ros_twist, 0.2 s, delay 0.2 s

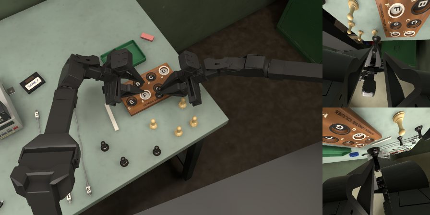R 464 108 95, 20 87 -45, -97 23 0, 7. L 481 165 126, -22 -76 -61, 95 -32 6, 27. Camera 35 278 939, 40 -16 -90, -36 -93 0

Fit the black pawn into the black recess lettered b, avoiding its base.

right_twist: {linear: {x: 0.002, y: 0.002, z: 0.000}, angular: {x: 0.00, y: -0.01, z: 0.00}}
right_gripper: {position: 0.003}
left_twist: {linear: {x: -0.001, y: -0.011, z: -0.008}, angular: {x: 0.00, y: 0.01, z: 0.02}}
left_gripper: {position: 0.027}
